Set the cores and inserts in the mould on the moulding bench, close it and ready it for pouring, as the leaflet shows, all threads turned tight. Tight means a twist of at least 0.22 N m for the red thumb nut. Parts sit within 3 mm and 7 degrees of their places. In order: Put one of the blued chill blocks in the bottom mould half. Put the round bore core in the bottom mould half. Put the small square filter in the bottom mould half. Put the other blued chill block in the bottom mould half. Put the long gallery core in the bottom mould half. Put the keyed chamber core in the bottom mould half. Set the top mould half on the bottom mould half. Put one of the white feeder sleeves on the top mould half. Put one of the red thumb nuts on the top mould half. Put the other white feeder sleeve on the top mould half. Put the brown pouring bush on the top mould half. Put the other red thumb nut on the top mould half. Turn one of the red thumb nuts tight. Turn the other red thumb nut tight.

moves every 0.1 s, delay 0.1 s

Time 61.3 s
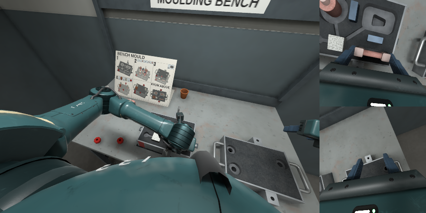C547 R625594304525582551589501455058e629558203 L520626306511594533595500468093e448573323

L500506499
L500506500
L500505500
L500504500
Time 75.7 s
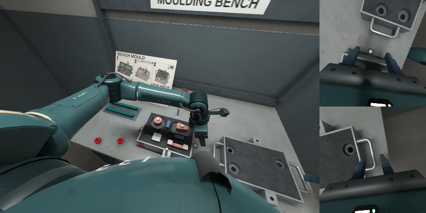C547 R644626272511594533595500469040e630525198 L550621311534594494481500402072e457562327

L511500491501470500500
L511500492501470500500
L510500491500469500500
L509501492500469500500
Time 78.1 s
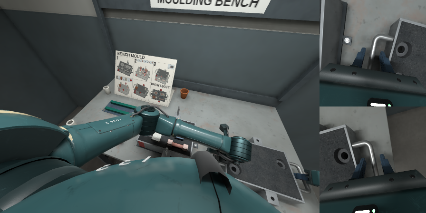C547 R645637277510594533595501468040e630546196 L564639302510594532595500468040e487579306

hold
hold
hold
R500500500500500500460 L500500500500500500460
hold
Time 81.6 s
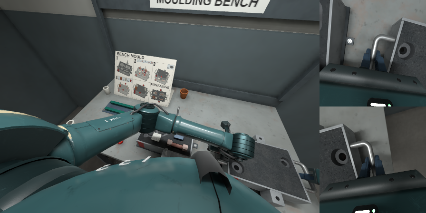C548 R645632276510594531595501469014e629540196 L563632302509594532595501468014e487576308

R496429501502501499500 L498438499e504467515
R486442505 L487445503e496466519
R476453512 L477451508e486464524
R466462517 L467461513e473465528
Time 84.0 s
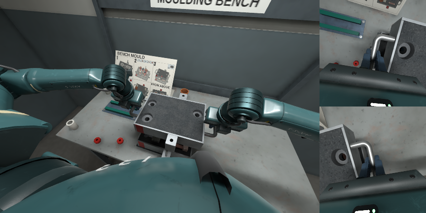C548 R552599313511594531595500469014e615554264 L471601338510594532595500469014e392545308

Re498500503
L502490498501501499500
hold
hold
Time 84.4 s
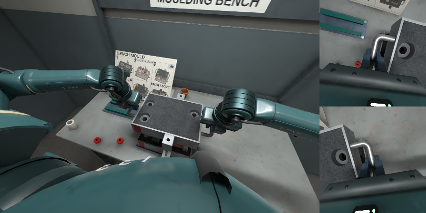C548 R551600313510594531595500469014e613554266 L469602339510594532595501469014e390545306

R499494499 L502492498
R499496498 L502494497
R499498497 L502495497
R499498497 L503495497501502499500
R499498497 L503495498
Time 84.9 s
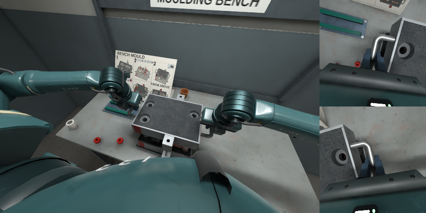C548 R551601313510594531595500469014e613555265 L469603339510594532595501469014e390545306

R498498497501502501500 L502496498
R498498497 L502496498
R498498498 L502495498
R499498498 L502495498
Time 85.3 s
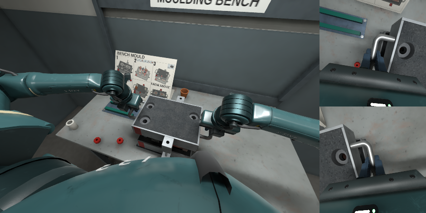C548 R550604312510594531595500468014e614556265 L469606338510594531595501468014e390546306

R499499498 L502496498
R499499499 L502496498
R499499499 L502496499
R499498499 L503496499
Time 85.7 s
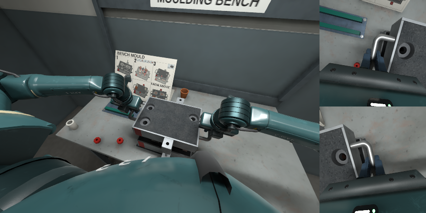C548 R550607312510594531595500468014e613558264 L469608338510594532595501468014e391547306

R499498498 L502496498
R499498499 L502496498501501500500
R499499499 L502496498
R499499499501501500500 L502496499
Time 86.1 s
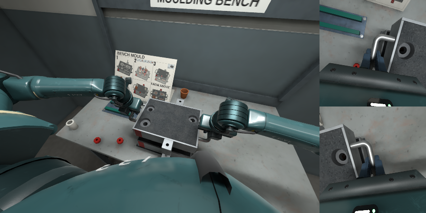C548 R550609312510594531595500468014e613559264 L469611338509594531595501468014e391548306

R499498499 L502496499
R499498498 L502496499
R499499498e498500501 L502496498
R499499498e498500501 L502496498
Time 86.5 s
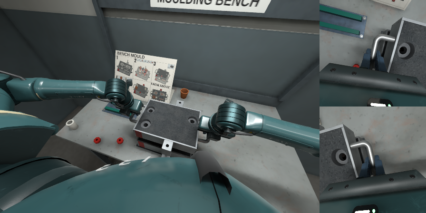C548 R550611312510594531595500468014e613560263 L469613338510594531595501468014e391549306

R499498499e499500501 L502495499
R499498499e499500501 L502496499
R499498499e499500501 L502496499
R499498498e498501501 L502496498
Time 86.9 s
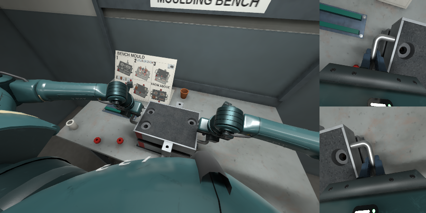C548 R550614312510594531595500468014e613561263 L469616338510594531595501468014e392550307

R499499498e499501500 L502496499
R499499499e498501501 L502496499
R499498499e499500501 L502496499
R499498498e498501501 L502496499
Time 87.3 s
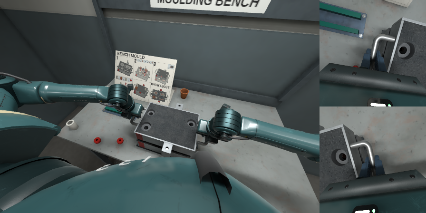C548 R550617312510594531595500468014e613562263 L469619338509594531595501468014e392551307

R499498498e498501501 L502495499
R499498498e498501501 L502496499
R499498499e498501501 L502496499
R499499499e499501500 L502496499
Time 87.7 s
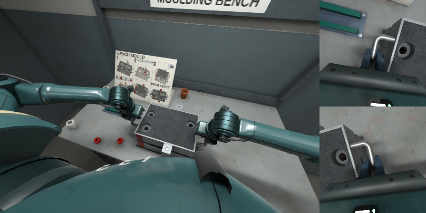C548 R550619312510594531595500468014e613563262 L469621338510594531595501468014e392551307

R499499498e499501500 L502496499
R499499498e498501501 L502496499
R499498499e499500501 L502495499
R499497499e499500501 L502494499
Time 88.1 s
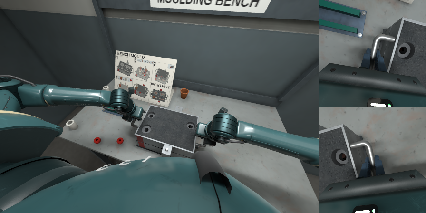C548 R550622312510594531595500468014e612565262 L469624338509595531595501468014e393552307

R499496499e499500501 L502494499
Re499500501 L502495499
hold
hold
R499502499501501500526 L502501500501501499540
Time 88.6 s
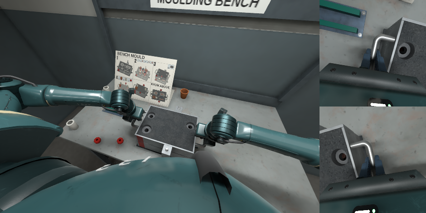C548 R550622313510594531595500468014e612565262 L469624339509594531595501468014e393553307

L502501500501501499540
L501501500500501499540
L500500500500500500534
hold
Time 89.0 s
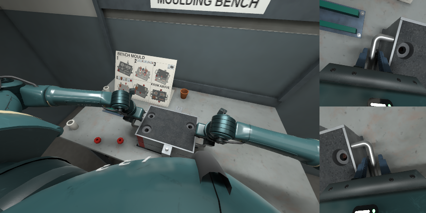C547 R550623313510594532595501467036e612566263 L470625339511594532594500467035e393553308

L500499500
hold
hold
R501497500 L505496498
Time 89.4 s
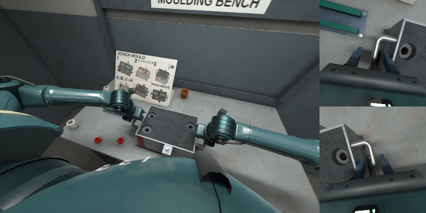C548 R550623313510594532594501467040e612566263 L469624339510594532595501468058e393553307

R501489500 L505488498
R505479499e505487501 L504478500501501499500
R512472498501501500500e510482497 L499470505502500498500
R523471497502501499500 L487475515503498499500
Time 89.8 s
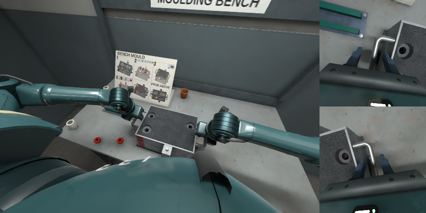C548 R551618313510594532594501467040e613563263 L469620339510594532594501467060e392551307

R537476496503502498500 L474489528506496499500
R546482494504503498500 L466500537508494498500
R550486493505503498500 L463503540508494498500e485490483
R552487494505503498500 L462503540508494498500
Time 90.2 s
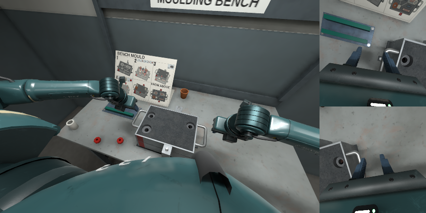C547 R569607311514592537593500464040e625554247 L457615353510590542597502474060e385546300

R552488494505503498500 L463503540509494498500
R552488493505503497500 L463504539509494499500
R551489493505503497500 L463503539509494499500
R551489494505503498500 L463503540509494498500
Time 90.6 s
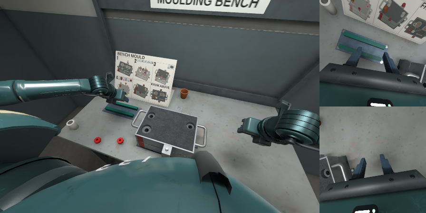C547 R592602308519588544592500460040e632548226 L441617370507584554598503483060e382545296

R552489493504503498500 L463503539509494498500
R550489493504502497500 L463503539509494499500
R545490494504502497500 L463503539508494499500
R538491495504502498500 L464503539509494498500
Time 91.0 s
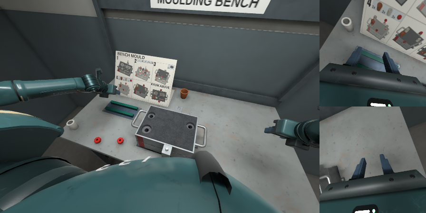C547 R614597305524584549590500457040e633543209 L424618387504576565600502492060e382547296

R530493496503502499500 L464505539509494498500
R521495497502502499500 L466508537508495499500e511508514
R509498499 L470510533507495499500e513508516
L475511527506496499500
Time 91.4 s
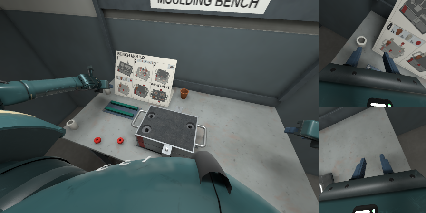C547 R625594304526582551589500454040e632541204 L410621402500569573600501499060e385549300

L481513520504497500500
L489511512503498500500
L496505505
hold
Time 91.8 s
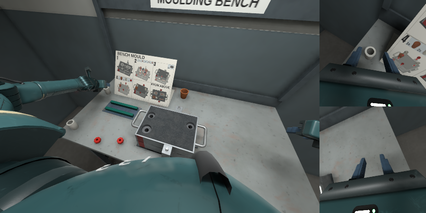C548 R625594304527582551589500454040e632541204 L401626411498564577600500503060e390553304

hold
hold
L500507503499499500500
L500513507
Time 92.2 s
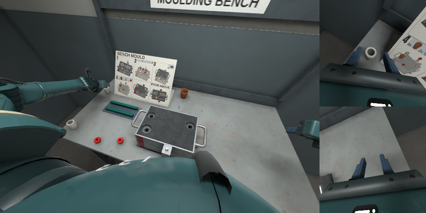C547 R625594304527582551589500454040e632541204 L401627412497564577600500504060e391554305

L499518509499499500500
L499520510
L500519510
L500515508
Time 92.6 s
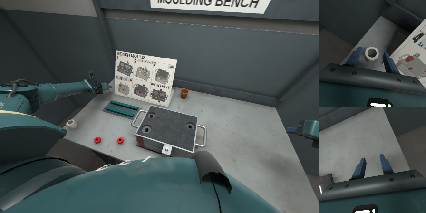C547 R625594304527582551589500454040e632541204 L401634415496564576600500505060e396558309

L499511506
L499507505
L500503503
hold
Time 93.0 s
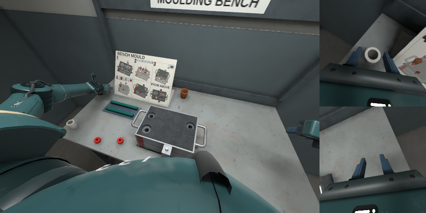C547 R625594304527582551589500454040e632541204 L400638418496564577600500505060e402561313

hold
L500500500500499500460
L500500500500500500460
L500500500500500500460
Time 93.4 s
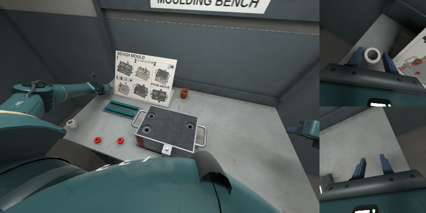C547 R625594304527582551589500454040e632541204 L401639418496564576600500505048e403561313

L500500500500500500460
L500501499500500500461
hold
L500500500
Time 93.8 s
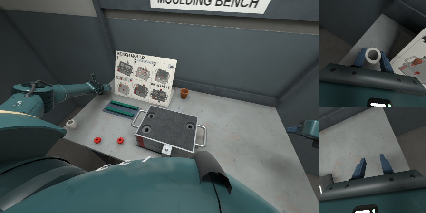C547 R625594304527582551589500454040e632541204 L401638418496564577600500505038e403561313

L500494500
L500486500
L502473499500501500500e486480496
L503462497500503500500
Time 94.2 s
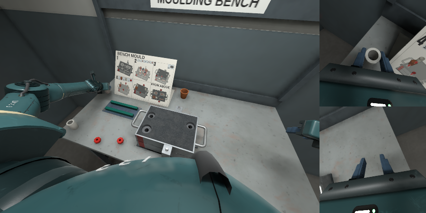C548 R625594304527582551589500454040e632541204 L401634418496564576600500505038e401560312

L506450496499505500500
L508442494499507500500
L510437494500508499500
L510438494500509499500
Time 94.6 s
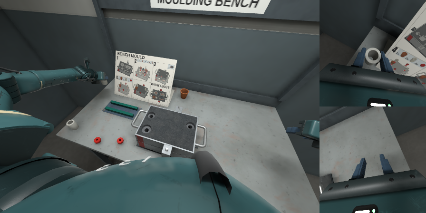C547 R625594304527582551589500454040e632541204 L403611416501565576600500498038e391547307

L510436494500509500500
L511437494500508500500
L515437491500509500500
L521442487500510500500
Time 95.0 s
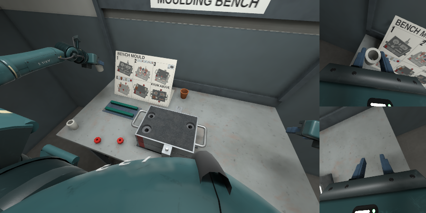C547 R625594304527582551589500454040e632541204 L409581413512565575599500484038e384538299

L531451479500512500500
L541464472500514500500
L549478467500514500500
L553490465500513500500
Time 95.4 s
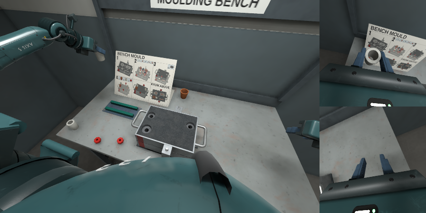C547 R625594304527582551589500454040e632541204 L423565404524564573595501468038e381536295

L555497465500513500500e498497494
L555501464499513500500e500497498
L556501463499513499500e501499501
L555501464500513500500e503499504
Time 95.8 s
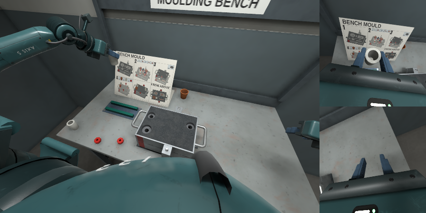C547 R625594304527582551589500454040e632541204 L450563386539565565586500448038e380535293

L555501463500514500500e505497508
L554501463500513500500
L555501463500513500500
L554501463500513500500
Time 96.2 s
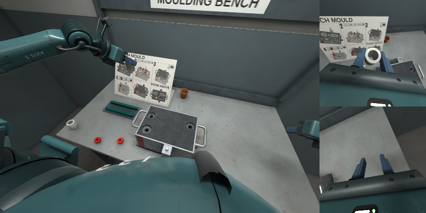C547 R625594304527582551589500454040e632541204 L471563372550564558575501434038e382534296

L554501462500513500500
L554500463500513500500e520493524
L554500463499513500500e525492527
L554500463500513500500e529493528
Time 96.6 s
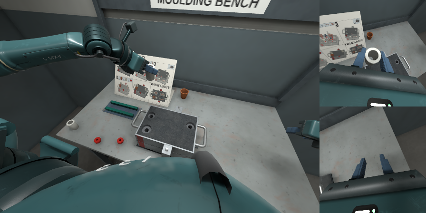C547 R625594304527582551589500454040e632541204 L495563355560564547561500421038e389533305

L553502463500513500500e532494528
L553504463500513500500e537494528
L552512464500513500500
L547523467500513500500
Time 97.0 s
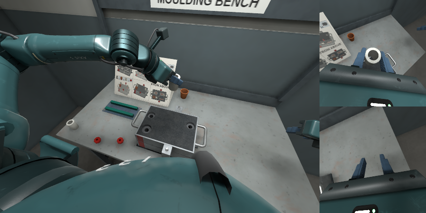C547 R625594304527582551589500454040e632541204 L519565339568565534544500410038e404529318

L539537473500512499500
L529549480500510499500
L520554486500508500500e519529508
Re500497500 L514554491500507500500e514529504
